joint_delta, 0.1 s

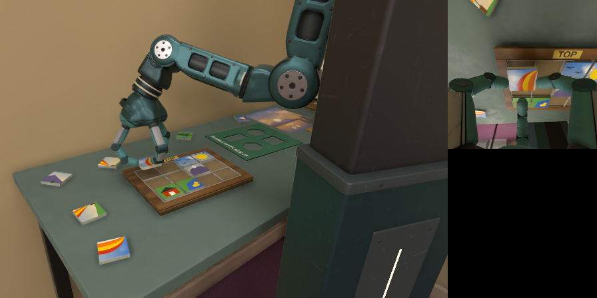R joints -52 0 103 23 -76 156, 234 286 45, -19 -7 -98, -18 -98 10, 41, tips 0 -34 138, 29 17 139, -17 10 132. Torso joints 811. Base. Camera -409 350 376, 85 -31 -42, -33 -94 4

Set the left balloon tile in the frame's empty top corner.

R497498499498508503485t500510495i488492493m500500500 B500500500
